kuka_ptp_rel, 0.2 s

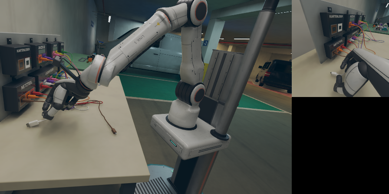R joints -6 16 117 121 -48 -9, 686 -74 904, 54 3 -84, 6 -100 0, 14, tips 24 42 154, 24 92 156, 9 61 105, -14 57 94, -30 55 85. Torso joints 448. Base. Camera 647 534 1210, -50 -80 -31, -86 47 18

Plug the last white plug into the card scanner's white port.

PTP_REL {A1 -0.05, A2 0.96, A3 -1.72, A4 3.22, A5 -1.56, A6 -2.54}
